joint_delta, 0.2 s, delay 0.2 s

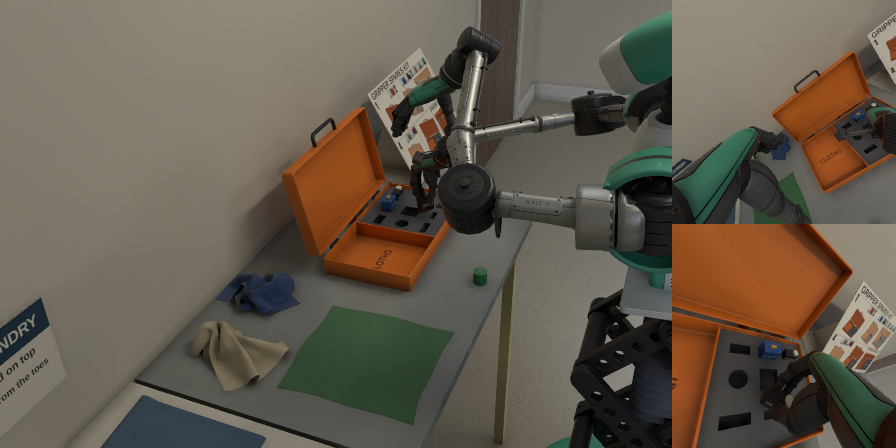R joints 59 49 -64 92 31 -78 76, 582 -285 892, 0 0 -100, 84 -55 0, 15, tips 14 30 124, 24 60 125, 6 60 125, -10 43 56, -22 42 51. L joints 89 8 -58 93 46 -110 65, 495 -53 1185, 1 -1 -100, -100 0 -1, 96, tips 15 12 123, 21 -106 124, 4 -106 125, -13 -107 122, -28 -104 102. Torso joints 297. Base. Camera 25 1323 1838, 39 -77 -51, -91 -42 -6

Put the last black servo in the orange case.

R529454501390566638297485t501514496i499493498m499493497r500499500l500500500
